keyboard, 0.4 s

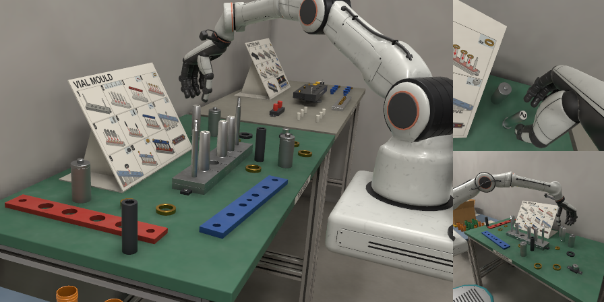R -82 320 1644, 1 100 -1, -72 1 70, 54, tips 22 29 177, 30 105 178, 5 104 178, -18 105 172, -39 108 155. Base. Camera 480, 2 30 95, 100 -5 0

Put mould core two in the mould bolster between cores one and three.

> a1 f7 w6 e1
